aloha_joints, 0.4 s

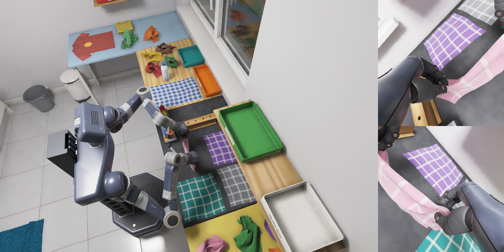R joints 36 61 -62 114 43 -97 38, 472 -100 135, 0 1 -100, 96 28 0, 0, tips 18 46 121, 24 61 125, 5 59 125, -10 43 56, -22 42 51. L joints 38 82 -79 114 53 -88 64, 472 90 137, 0 1 -100, -99 14 0, 0, tips 15 -49 124, 24 -61 126, 4 -58 124, -10 -43 56, -22 -42 51. Torso joints 481. Base. Camera 361 -652 1338, 12 56 -82, 95 -29 -6
[0.657, 1.435, -1.381, 1.988, 0.928, -1.529, 1.116, 0.00, 0.015, -0.049, 0.124, 0.024, -0.061, 0.126, 0.004, -0.058, 0.124, -0.010, -0.043, 0.056, -0.022, -0.042, 0.051, 0.626, 1.058, -1.089, 1.993, 0.751, -1.692, 0.672, 0.00, 0.018, 0.046, 0.121, 0.024, 0.061, 0.125, 0.005, 0.059, 0.125, -0.010, 0.043, 0.056, -0.022, 0.042, 0.051, 0.481, 0.000, 0.000, 0.000]

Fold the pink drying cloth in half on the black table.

[0.612, 1.466, -1.340, 1.815, 0.965, -1.477, 1.002, 0.00, 0.020, -0.080, 0.106, 0.021, -0.044, 0.119, 0.005, -0.044, 0.117, -0.010, -0.043, 0.056, -0.021, -0.041, 0.051, 0.567, 1.131, -1.037, 1.823, 0.787, -1.633, 0.602, 0.00, 0.019, 0.067, 0.109, 0.021, 0.044, 0.118, 0.006, 0.045, 0.117, -0.010, 0.043, 0.056, -0.021, 0.041, 0.051, 0.481, 0.000, 0.000, 0.000]
